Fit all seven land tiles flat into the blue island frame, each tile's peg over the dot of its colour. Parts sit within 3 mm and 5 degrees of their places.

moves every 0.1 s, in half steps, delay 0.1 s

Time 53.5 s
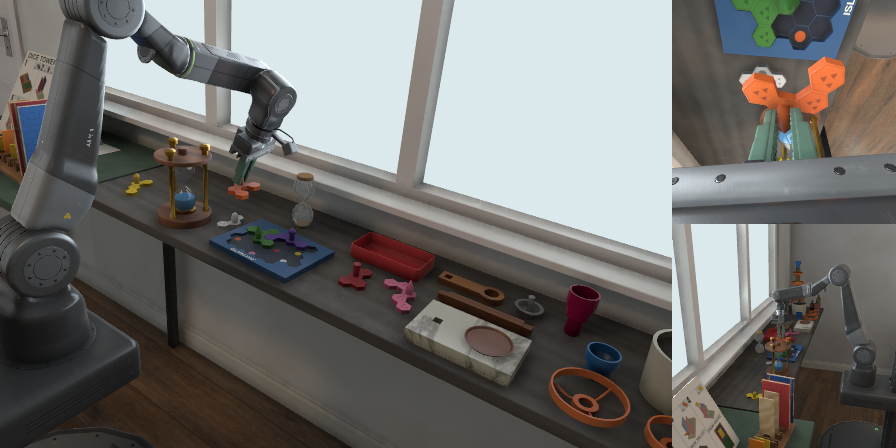C526 R454617539466593516458500409012e408520479

R498572464500478500500
R498568481499488498500
R500540493
hold
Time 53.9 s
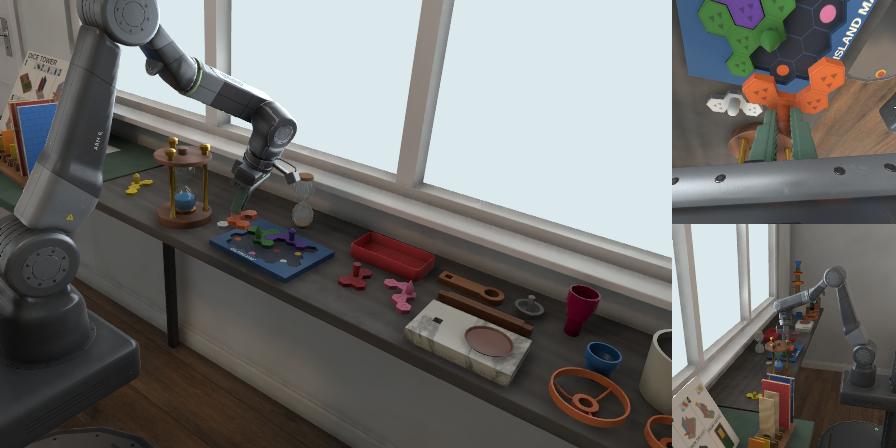C526 R454633533464593511471500404012e413523482

hold
hold
hold
R498516497
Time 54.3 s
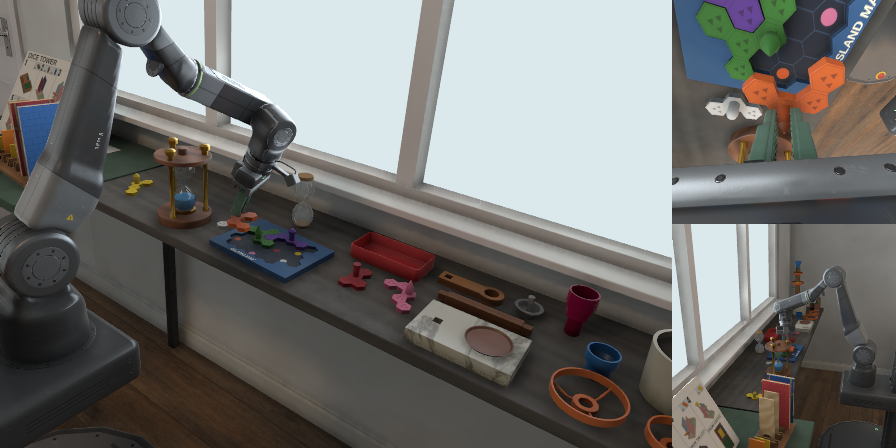C526 R454633533464593511471500404012e413523483

R498532497
R499536498
R499532498
R499524498
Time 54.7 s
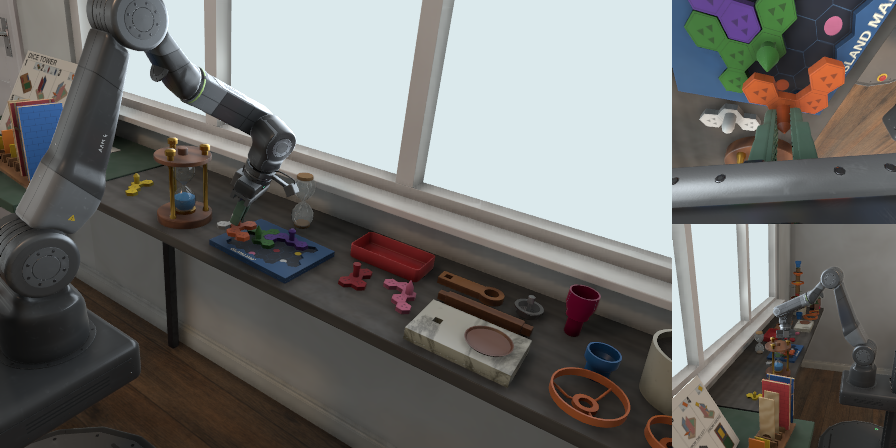C526 R454640532464593511471500404012e416525485

R499518498
R499512498
R497510500
R497510500
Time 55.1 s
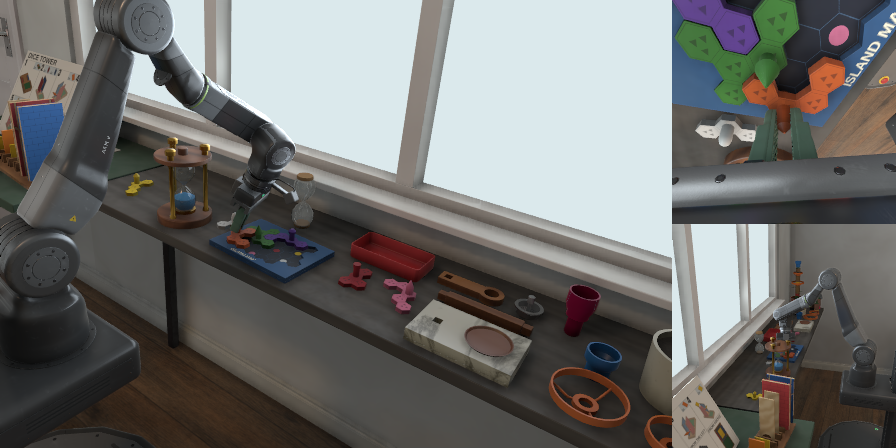C526 R454644532464593511471500404012e417526487

R497510500
R497506500
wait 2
R499500498500500500524
hold
